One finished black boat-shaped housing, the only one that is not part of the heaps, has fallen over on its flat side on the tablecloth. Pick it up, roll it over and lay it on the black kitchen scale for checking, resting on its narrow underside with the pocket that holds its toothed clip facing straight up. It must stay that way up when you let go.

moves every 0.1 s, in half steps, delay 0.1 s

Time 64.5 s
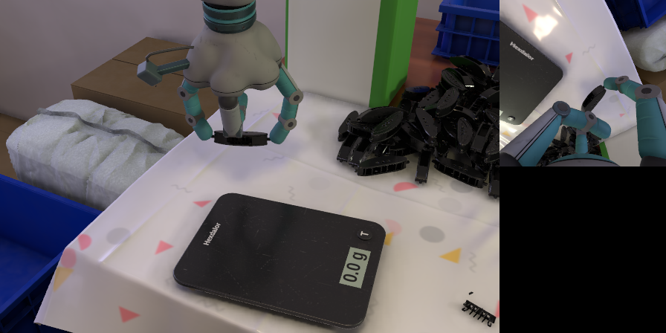C536 R495608412501600508510492599077t500534624i550525679m451524679e444485327

R515478451464484502500
R515482451464484500500
R515484451464484500500
R513488451462484498500
R511492451462484496500
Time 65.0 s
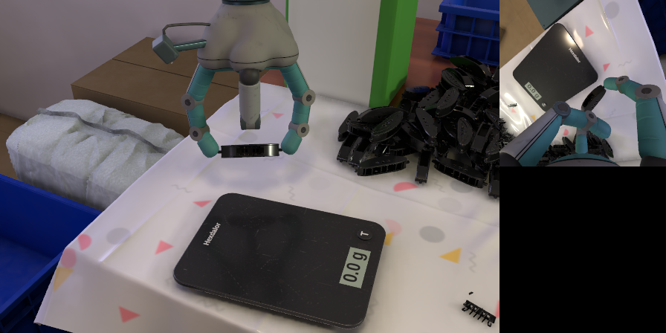C536 R499602396501596473494527596077t500534624i550525679m451524679e446492332

R511496453464484496500
R511498455464484496500
R511502455464484494500
R511506455464484492500
R509510454464484492500
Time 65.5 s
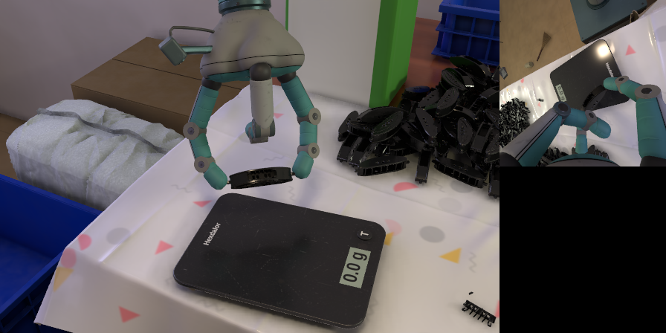C536 R502600384511584446483555582077t500534624i550525679m451524679e446499335

R507516456465484490500
R506522464469484490500
R504524470474486492500
R503516482486492495500
R500506494494498498500
